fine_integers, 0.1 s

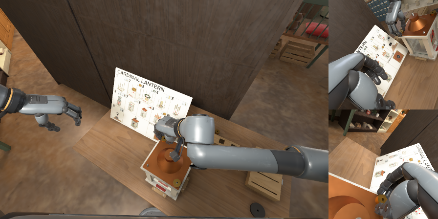R 390 6 1065, 3 3 -100, 69 73 4, 17, tips 15 30 124, 25 62 125, 6 64 125, -14 43 57. L 384 330 1168, 0 1 -100, -50 87 1, 45, tips 17 -16 123, 26 -77 125, 6 -77 125, -13 -40 66. Base. Head 1 53. Camera 123 2 1600, 61 1 -80, 2 -100 0
38983,624,106464,11556,29072,610,1657,1516,2965,12364,2485,6191,12462,560,6352,12527,-1352,4251,5675,38429,32999,116812,8100,-30322,-96,4456,1687,-1619,12341,2630,-7722,12479,560,-7726,12482,-1312,-4031,6642,0,0,0,165,9214

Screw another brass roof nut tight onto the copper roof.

39169,514,106553,11467,29216,252,1793,1516,2865,12364,2485,6391,12462,560,6452,12527,-1342,4255,5666,38510,32959,116798,8100,-30316,-107,4451,1679,-1630,12341,2680,-7700,12479,560,-7710,12477,-1330,-4015,6624,-3,0,3,165,9214
